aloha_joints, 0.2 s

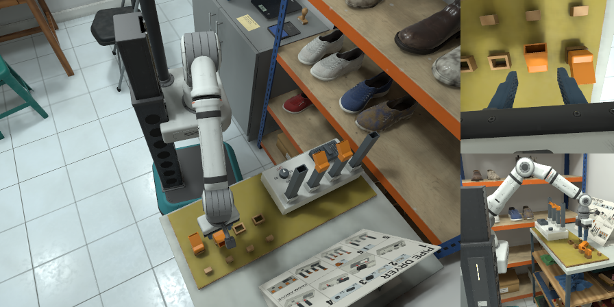R joints 97 36 89 0 54 -19, -6 -586 114, 0 0 -100, -98 -21 0, 54. Torso joints 450. Base. Camera -71 -888 1044, 15 51 -84, 97 -26 2
[1.685, 0.629, 1.562, 0.006, 0.946, -0.329, 0.49, 0.450, 0.000, 0.000, 0.000]

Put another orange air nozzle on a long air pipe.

[1.686, 0.642, 1.580, 0.006, 0.915, -0.330, 0.49, 0.450, 0.000, 0.000, 0.000]
